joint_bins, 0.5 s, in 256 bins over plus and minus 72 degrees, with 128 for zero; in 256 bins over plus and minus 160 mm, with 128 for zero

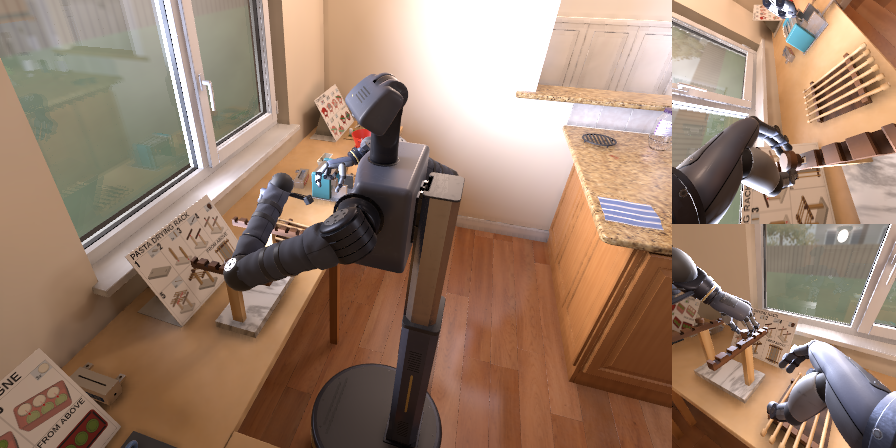R joints -47 42 54 132 105 -61 -6, 322 -330 322, 10 60 -79, 96 15 24, 53, tips 15 12 124, 24 81 125, 6 81 126, -10 40 66, -21 39 60. L joints 57 8 -70 110 29 -83 8, 471 -112 290, 41 15 -90, -36 93 -1, 25, tips 15 -25 124, 24 -65 125, 6 -65 125, -10 -43 56, -22 -42 51. Torso joints 810. Base. Camera -146 929 1059, 27 -78 -56, -94 -33 0

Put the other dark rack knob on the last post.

128 128 128 128 128 128 128 142 128 128 128 128 128 128 128 128 128 128 128 128 128 128 128 127 129 127 128 127 130 128 28 128 128 128 128 128 128 128 128 128 128 128 128 128 128 128 128 128 128 128
